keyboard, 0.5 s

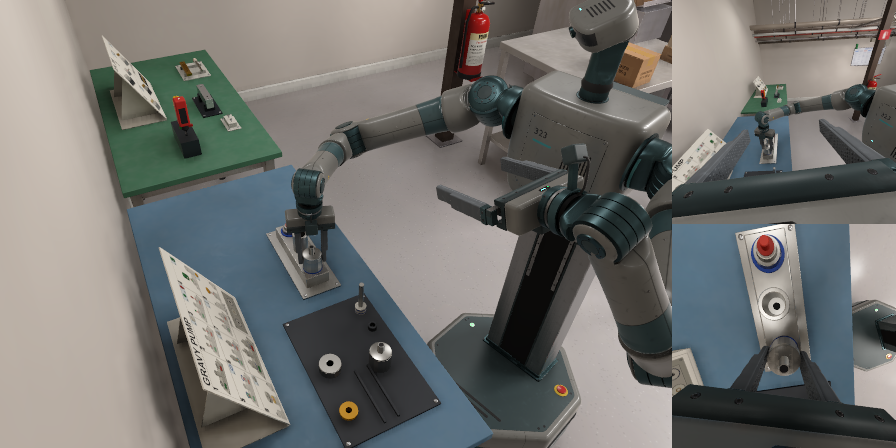R -76 995 1011, 0 100 0, 99 0 15, 56. L 238 499 697, -43 31 85, 88 -9 47, 128. Base. Camera 1076, 0 65 76, 100 1 0

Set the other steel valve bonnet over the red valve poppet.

R> z11
